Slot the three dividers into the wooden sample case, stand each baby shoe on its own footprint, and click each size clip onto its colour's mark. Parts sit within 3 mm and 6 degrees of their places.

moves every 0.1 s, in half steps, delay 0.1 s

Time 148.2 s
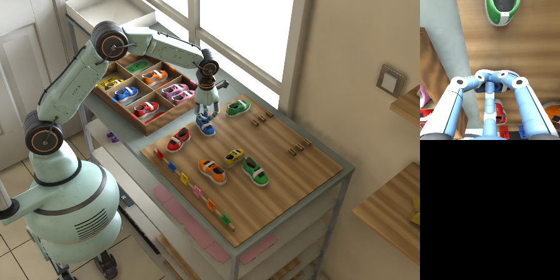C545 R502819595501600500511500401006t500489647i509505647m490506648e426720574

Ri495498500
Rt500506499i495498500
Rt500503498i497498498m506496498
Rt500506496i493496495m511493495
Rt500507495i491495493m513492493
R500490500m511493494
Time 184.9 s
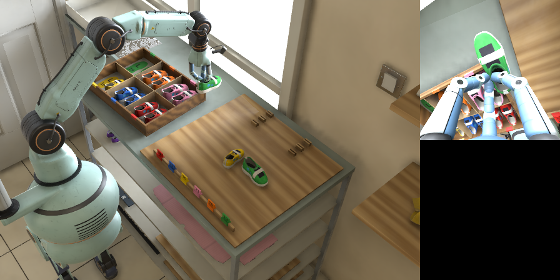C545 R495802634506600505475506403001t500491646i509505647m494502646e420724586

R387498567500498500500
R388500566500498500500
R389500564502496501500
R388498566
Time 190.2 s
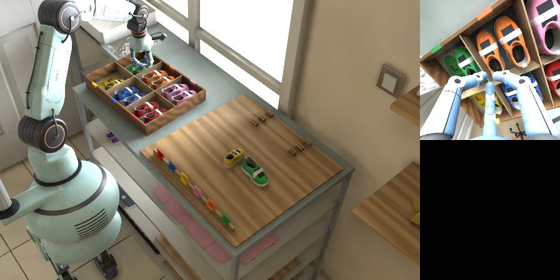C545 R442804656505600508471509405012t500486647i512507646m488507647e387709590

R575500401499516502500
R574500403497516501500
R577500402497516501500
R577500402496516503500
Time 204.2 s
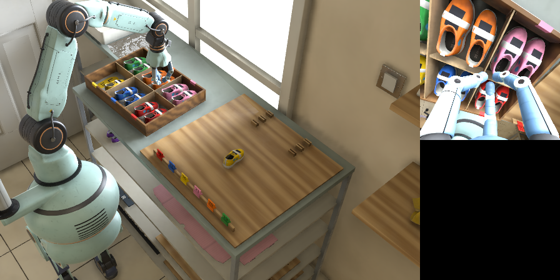C545 R459806631501600502562501422011t500487646i511507646m489507646e395707583

R578500395498496499500
R579500398
R579500398498498499500
R579500396498498499500
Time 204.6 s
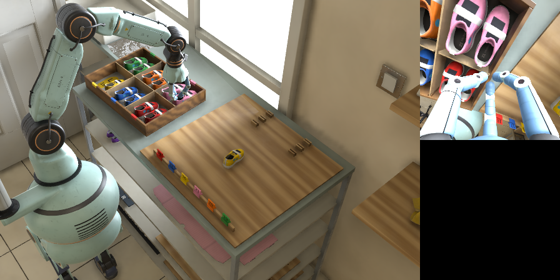C545 R476806608501600502564500423011t500487646i511507646m489507646e403706576

R577500397498496499500
R577500397
R578500395497498501500
R579500398498498499500
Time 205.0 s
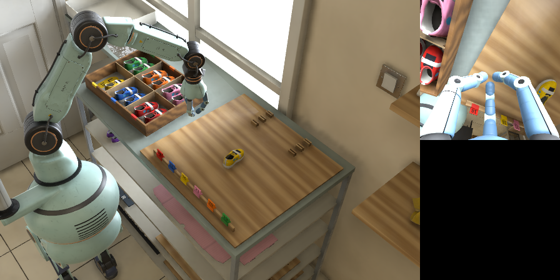C545 R493806585501600501566500425011t500487646i511507646m489507646e414709567

R579500398498496499500
R579500396
R580502394500498500500
R571502404500498500500
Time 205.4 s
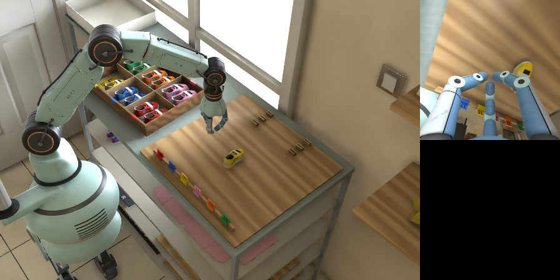C545 R510806562500600500567500426011t500487646i511507646m489507646e428715557

R560500418498498499500
R548500439498498499500
R532502458
R519502474
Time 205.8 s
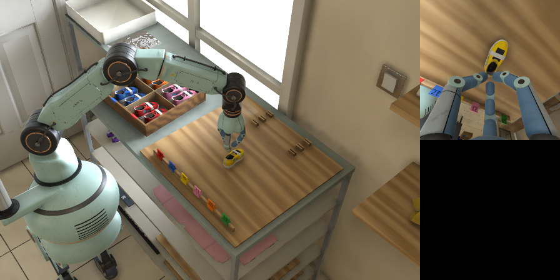C545 R523806544499600500568501427011t500487646i511507646m489507646e439724547

R511500487
R504498495
hold
hold
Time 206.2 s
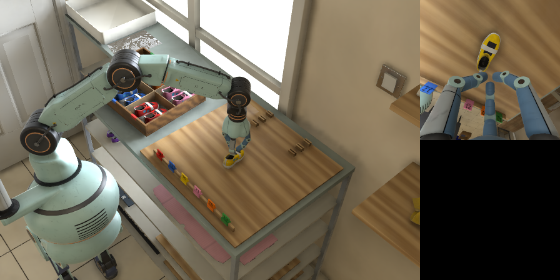C545 R526806540500600500569500427011t500487646i511507646m489507646e441727545

hold
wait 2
R502510505500498500500t500499500i501500500m499500500
R505520509
R505536509500498500500
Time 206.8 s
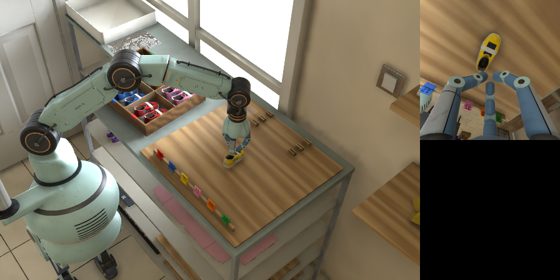C545 R526807540500600500569500428011t500486646i512507646m488507646e441727545

R503548508
R502548505
R502540501
R500528500
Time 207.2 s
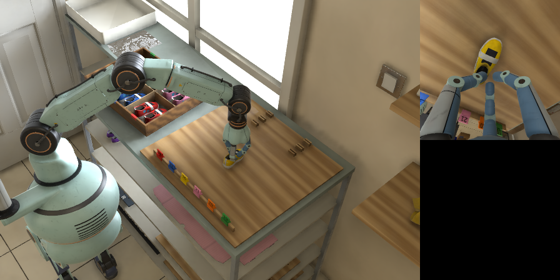C545 R527817542500600500570500428012t500486646i512507646m488507646e444730546

R500518500
R500508500
hold
hold
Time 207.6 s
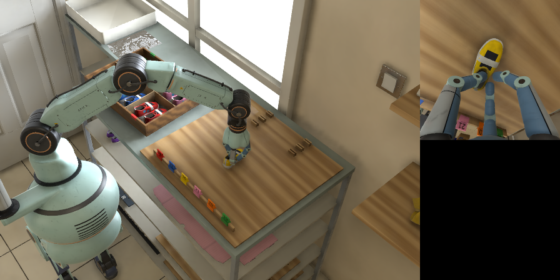C545 R527820542500600500570500428012t500486646i512507646m488507646e445732546

Rt500504500i497498500m503498500
hold
Rt500504500i497498500m504498500
Rt500499500i496498500m504498500
Ri496498500m504498500
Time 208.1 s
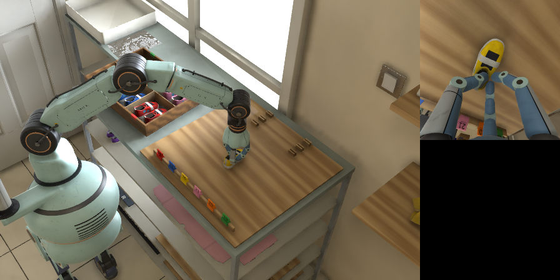C545 R527820542500600500570500428007t500488647i510506646m490506647e444732546

R500502500i496497500m504497500
Ri495497500m505497500
Rt500503499i497498498m503498498
Rt500506497i493496495m507496495
Rt500510496i489493492m511494492
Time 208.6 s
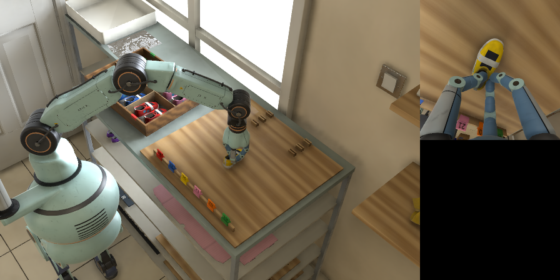C545 R527820542500600500570500428004t500487647i507504648m493504648e444732546

R500494500t500510495i488493492m512493492
R500482500
R500464500
R500446500
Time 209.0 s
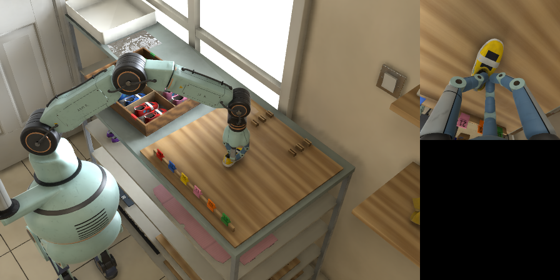C545 R527818542500600500570500428001t500489646i506504646m494503646e444731546

R500442500
R500454500
R500472500
hold
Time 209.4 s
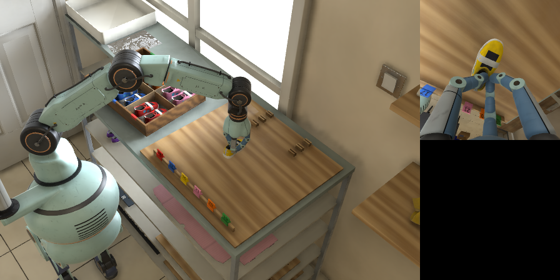C545 R527807542500600500570500428001t500489646i506504646m494503646e442728546

hold
hold
hold
R488488510
R473478524
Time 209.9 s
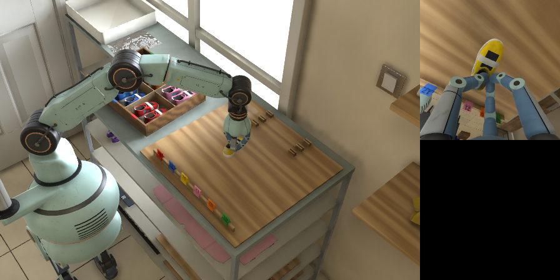C545 R527806542500600500570500428001t500489646i506504646m494503646e442728546

R450482543
R432492558
R414498572498502499500
R405498581
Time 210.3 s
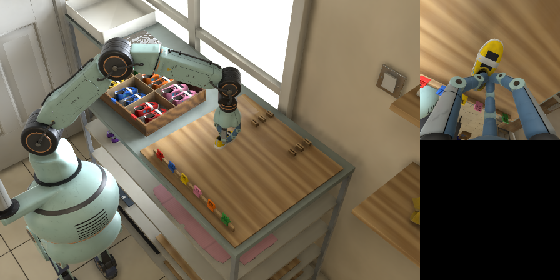C545 R517803550500600500570500428001t500489646i506504646m494503646e433719551

R402498583500502500500
R402500582
R400500582502502501500
R402498583
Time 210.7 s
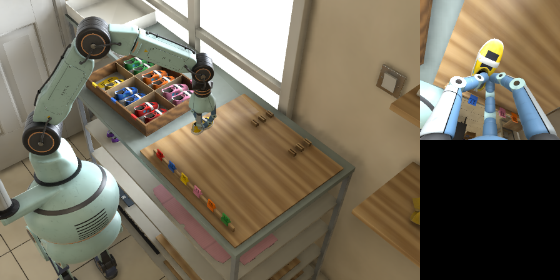C545 R496803569501600499569498427001t500489646i506504646m494503646e415707561

R401498585500502500500
R402500583500504500500
R402500582
R402498583501502503500
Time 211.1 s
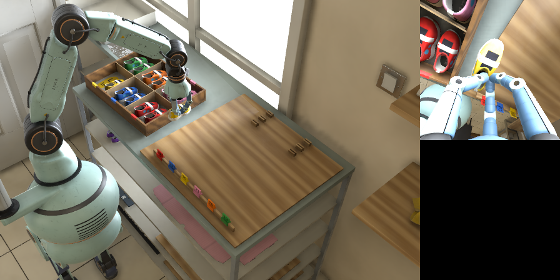C545 R475803587503600499567498426001t500489646i506504646m494503646e398701567

R403498586
R403500586500502500500
R402500583
R401498585501502503500
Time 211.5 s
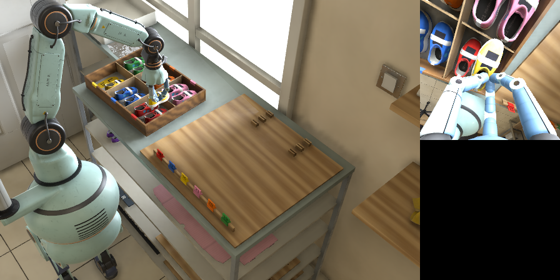C545 R453803606503600499566497425001t500489646i506504646m494503646e384698571

R403498584501502503500
R403500584502502501500
R403500584502502501500
R403500586502502501500
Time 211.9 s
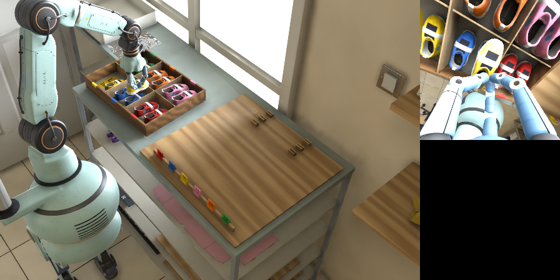C545 R432803624503600499565497424001t500489646i506504646m494503646e375698573

R402500588500502500500
R404500582
R416500572502502501500
R432500562
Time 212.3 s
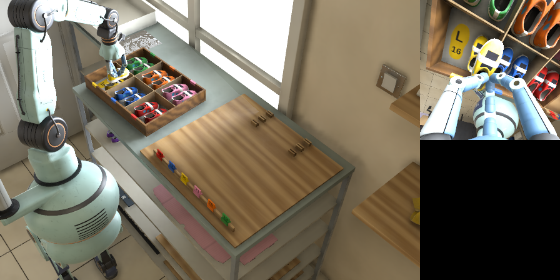C545 R410803643504600498564496423001t500489646i506504646m494503646e369699578

R451506545501502503500
R470512530
R483510516
R491506509
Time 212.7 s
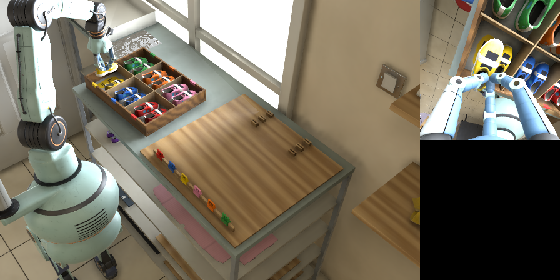C545 R399805653504600498563496422001t500489646i506504646m494503646e367702583

hold
hold
hold
hold
hold
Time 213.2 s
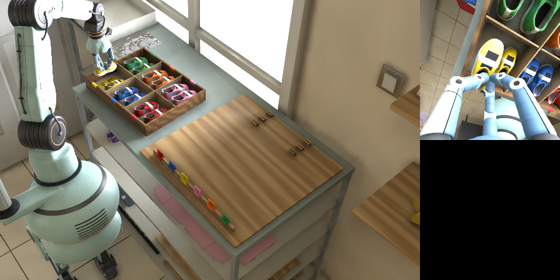C545 R397805654503600499563497422001t500489646i506504646m494503646e367702583

R500508500501500498500
R499518502
R499536502501500498500
R500550500
